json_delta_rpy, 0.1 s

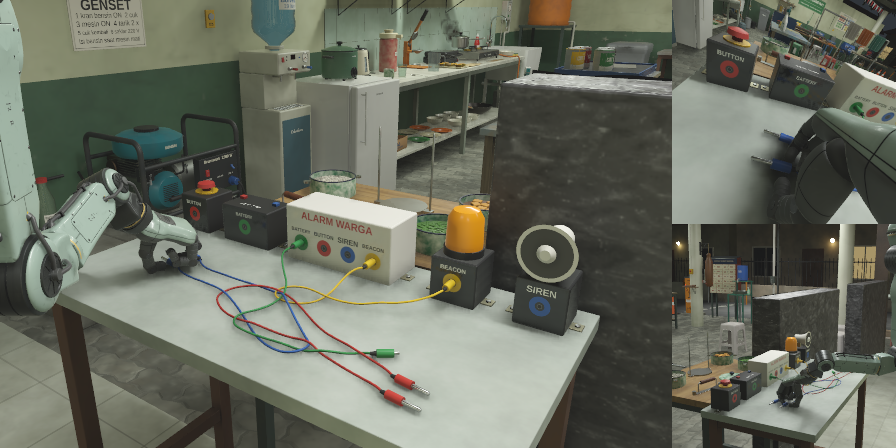R 479 216 -1, 12 22 -97, 94 -35 4, 11, tips 22 35 129, 23 78 130, 8 52 89, -13 48 80. Base. Camera -248 -730 524, 76 54 -35, 58 -82 0

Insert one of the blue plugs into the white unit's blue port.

{"arm": {"position": {"x": -0.9, "y": -0.3, "z": 0.4}, "rotation": {"roll": 0.3, "pitch": 0.3, "yaw": -0.1}}}
